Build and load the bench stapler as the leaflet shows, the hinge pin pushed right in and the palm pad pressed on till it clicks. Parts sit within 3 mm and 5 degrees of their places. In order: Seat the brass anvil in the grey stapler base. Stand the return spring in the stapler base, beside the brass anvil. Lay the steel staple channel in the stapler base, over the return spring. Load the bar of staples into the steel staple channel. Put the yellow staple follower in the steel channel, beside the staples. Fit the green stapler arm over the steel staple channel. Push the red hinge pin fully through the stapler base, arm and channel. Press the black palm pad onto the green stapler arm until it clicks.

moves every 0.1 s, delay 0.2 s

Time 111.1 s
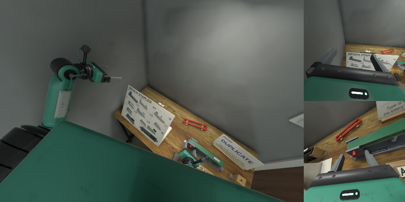C553 R565693298537555575572533440066e616637203 L448590369553556564573509432110e379628284

R478495485485495501500
R478502485483495500500
R478507484483494500500
R478511483484492499500
R478514481486491497500
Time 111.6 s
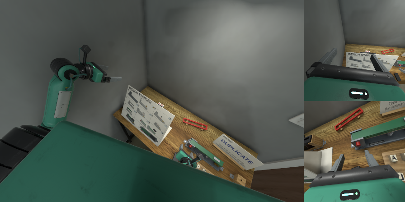C553 R554690291530573561577518439066e613639206 L448590369553556564573509432110e379628284

R478516481491491495500
R480516482497492494500
R485511487500494494500
R491506492502496496500
R496503497502498498500
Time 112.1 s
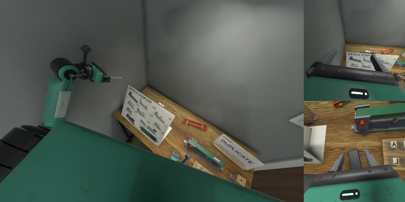C553 R542697281528581552587502450066e607643207 L448590369553556564573509432110e379628284

hold
hold
hold
hold
R501502500
R502505501
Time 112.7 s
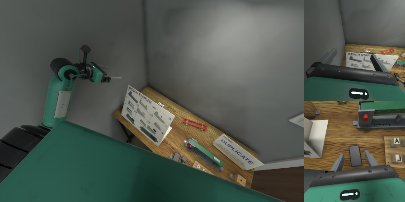C553 R541699281529579554588500453066e606643207 L448590369553556564573509432110e379628284

R502509502
R502511503
R502511502
R501511500
R500508499
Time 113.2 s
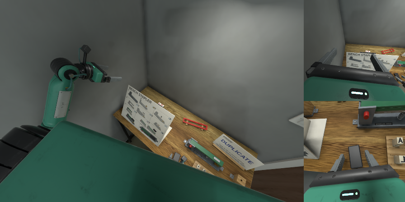C553 R541702282529579554588500452066e605644208 L448590369553556564573509432110e379628284

R501505498
R501502498
hold
R500500499
hold
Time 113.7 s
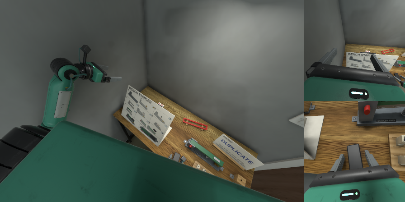C553 R542706282529579554588500452066e605644208 L448590369553556564573509432110e379628284

R500499499500500500460
R500499499500500500460
R501499499500500500460
R501500499500500500460
hold
hold
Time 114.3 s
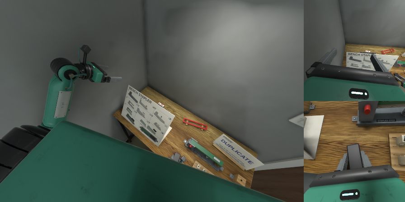C553 R542706282529579554588500452041e605644208 L448590369553556564573509432110e379628284

R500497499
R500494499501499501500
R501490500501497504500
R502487500502494507500
R503486500503491510500
R504487500504489512500
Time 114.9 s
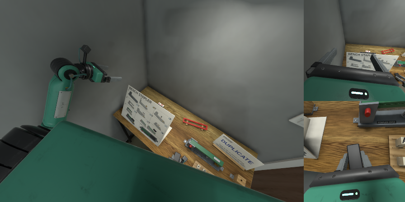C553 R542703282524579556589504455041e607643208 L448590369553556564573509432110e380628284

R506486500505488513500
R508485500505487512500
R510484499505486511500
R513483499506486510500
R517483499507486509500
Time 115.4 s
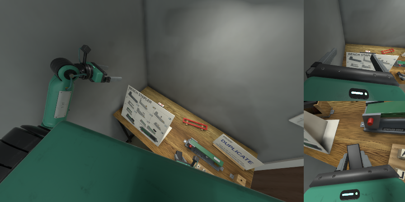C553 R544696283494577564594527477041e624631205 L448590369553556564573509432110e379628284

R520483499508485508500
R523482499508484506500
R526482498508484504500
R529483498508483501500
R531485497508483499500
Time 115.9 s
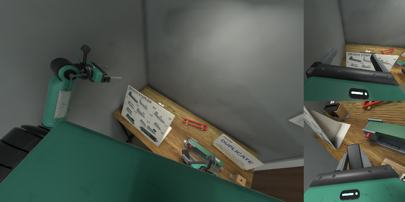C553 R557686283463564567590542511041e644606199 L448590369553556564573509432110e379628284

R532488496507484497500
R533490495506484494500
R533490496505484493500
R533491497504485491500
R533493496504486490500
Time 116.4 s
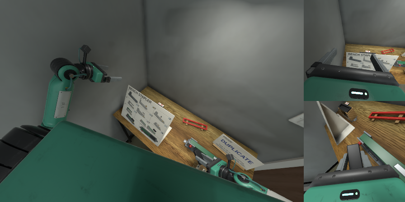C553 R573679281448559561585533540041e650591194 L448590369553556564573509432110e379628284

R532493496503486489500
R530495496501486488500
R530498497501487487500
R528504496500488487500
R525509496499489487500
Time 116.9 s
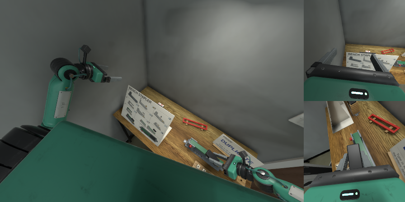C553 R592676280446569549575512565041e655574195 L448590369553556564573509432110e379628284

R519513497499491489500
R513515497499493491500
R506512498499496495500
R502507499
R500504499500500499500
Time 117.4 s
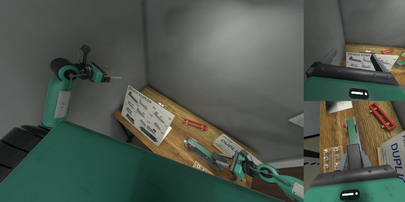C553 R601683278452578540565501576041e656574197 L448590369553556564573509432110e379628284

hold
hold
hold
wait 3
R498499500
hold
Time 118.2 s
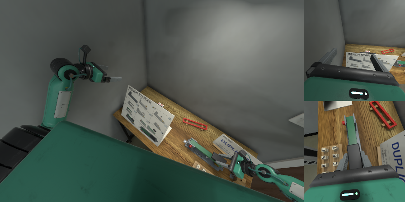C553 R601684278453579539565501576041e656575198 L448590369553556564573509432110e379628284

hold
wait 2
R499501499
R499503499
R499504499
R499504499500501500500
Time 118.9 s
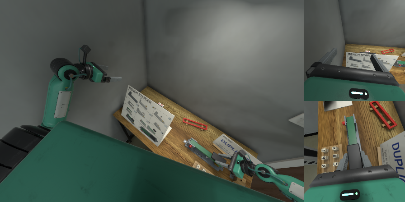C553 R601685279453579539565501576041e656575198 L448590369553556564573509432110e379628284

R499504499
R500504499500500500500
R500503500
R499503499
R499502499
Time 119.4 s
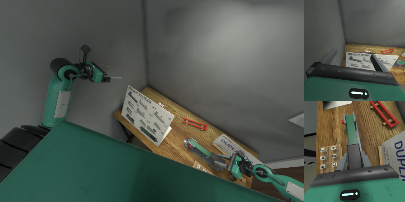C553 R601687278453579540565501576041e656577199 L448590369553556564573509432110e379628284

R499502499
R499499499
hold
hold
hold
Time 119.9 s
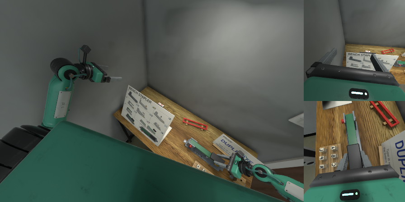C553 R601688279453579540565501576041e656578199 L448590369553556564573509432110e379628284

hold
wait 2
R500500500
R500502500
R500503499
R499506499
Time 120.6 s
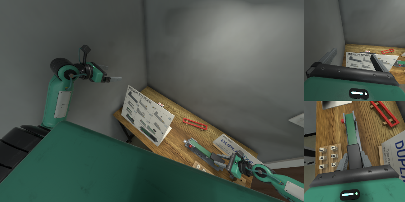C553 R601688279453579540565501576041e656578199 L448590369553556564573509432110e379628284

R500508499
R500511499
R500513499
R499515499
R499516499
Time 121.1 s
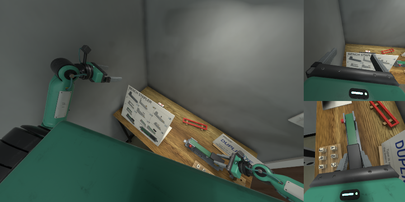C553 R601689279452578541565500576041e656579200 L448590369553556564573509432110e379628285

hold
hold
R499513499
R499510499
R499506499
R499502499
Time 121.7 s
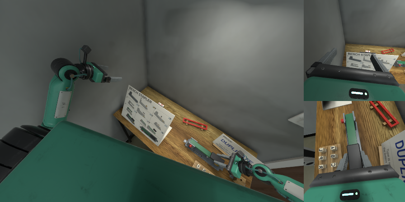C553 R602689280452578541565500576041e656579200 L448590369553556564573509432110e380628285

R499499499
R499497499
R499496499
R499496499
R499497499
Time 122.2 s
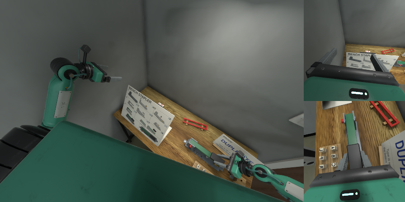C553 R601688278453579540565501576041e655578199 L448590369553556564573509432110e379628284

hold
R499498500
hold
hold
R499499499
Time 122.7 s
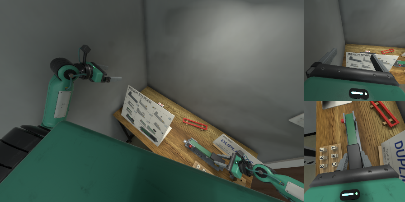C553 R601687278453579539565501576041e656577199 L448590369553556564573509432110e379628284

R499501499
hold
R498501500
hold
R499500499
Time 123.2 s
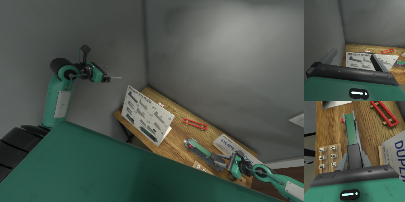C553 R601688279453579539565501576041e655578199 L448590369553556564573509432110e379628284

hold
hold
R500500499500499500513
hold
hold
hold
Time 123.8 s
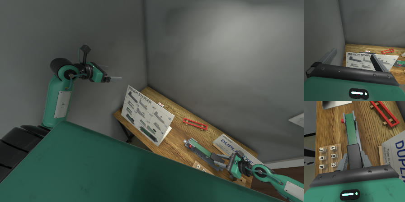C553 R601688279452579540565501576053e655578199 L448590369553556564573509432110e379628284

hold
hold
R499495499
R499490499
R499482499499500501500
R499473499498499501500
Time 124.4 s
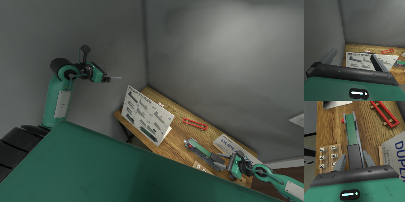C553 R601687279452579539564501576054e656577198 L448590369553556564573509432110e379628284

R499464499497498502500
R499459500
R499458500500500500500
R499460499502501499500
R499470498502501499500
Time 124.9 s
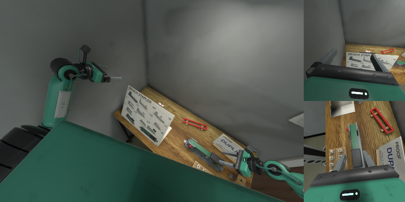C553 R601668279451579536563504577054e656565192 L448590369553556564573509432110e379628284

R499481499502501498500
R499490500
hold
hold
hold
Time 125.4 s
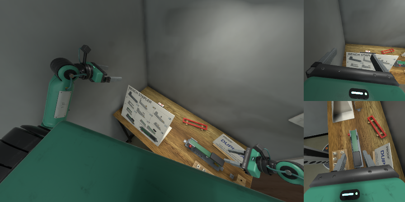C553 R601658279453579539564501576054e656559189 L448590369553556564573509432110e379628284

hold
hold
hold
hold
hold
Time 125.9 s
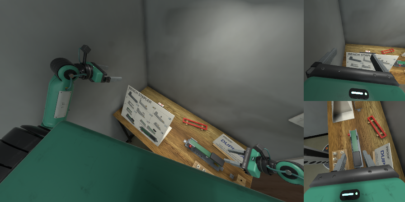C553 R601658279453579539564501576054e656559189 L448590369553556564573509432110e379628284

hold
hold
hold
hold
hold
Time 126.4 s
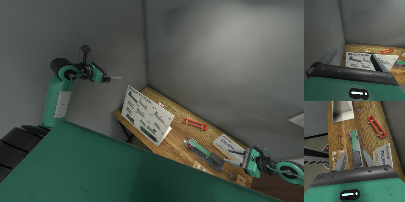C553 R601658279453579539564501576054e656559189 L448590369553556564573509432110e379628284

done
